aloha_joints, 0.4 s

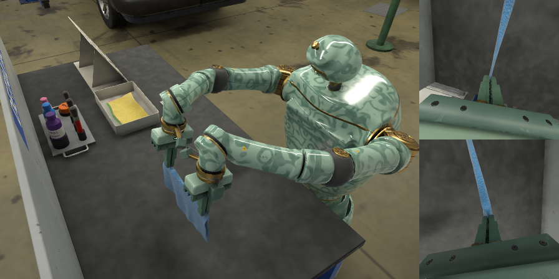R joints 121 10 -85 49 131 -121 -9, 681 -105 208, 18 0 -98, 98 -1 18, 3. L joints 123 5 -92 42 136 -118 -13, 685 97 206, 16 1 -99, -99 1 -16, 3. Torso joints 192. Base. Camera 950 539 885, -41 -64 -65, -84 54 0
[2.146, 0.095, -1.602, 0.740, 2.372, -2.066, -0.233, 0.03, 2.105, 0.168, -1.485, 0.853, 2.291, -2.106, -0.155, 0.03, 0.192, 0.000, 0.000, 0.000]

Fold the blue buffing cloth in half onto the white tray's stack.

[2.146, 0.091, -1.603, 0.734, 2.371, -2.068, -0.233, 0.05, 2.104, 0.170, -1.486, 0.853, 2.290, -2.107, -0.157, 0.05, 0.192, -0.001, -0.092, 0.000]
